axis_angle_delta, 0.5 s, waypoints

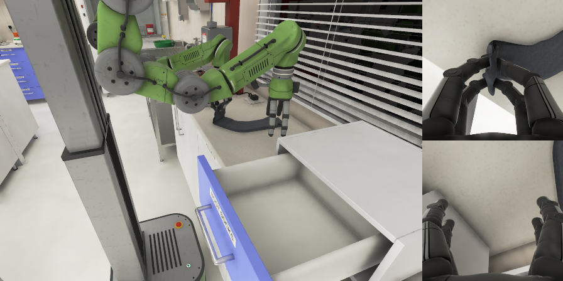R 480 -190 1028, 0 0 -100, 46 89 0, 126, tips 19 -74 147, 18 74 147, -18 74 146, -18 -74 146. L 397 116 969, 0 1 -100, 67 -74 0, 0, tips 18 7 147, 18 -9 147, -18 -10 147, -18 6 146. Base. Camera 76 -756 1367, 26 81 -52, 95 -31 -2

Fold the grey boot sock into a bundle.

right position: 0.0 0.0 0.0; gripper: 12.6; thumb: 0.0 0.1 0.0; index: 0.0 0.0 0.0; middle: 0.0 0.0 0.0; ring: 0.0 0.0 0.0
left position: 4.7 -4.9 1.2; rotation: -0.04 0.01 1.00 12.9; gripper: 0.0; thumb: 0.0 -3.5 -2.5; index: 0.0 4.7 -3.8; middle: 0.0 4.6 -3.7; ring: 0.0 -4.4 -3.7
base: 0.0 0.0 0.0
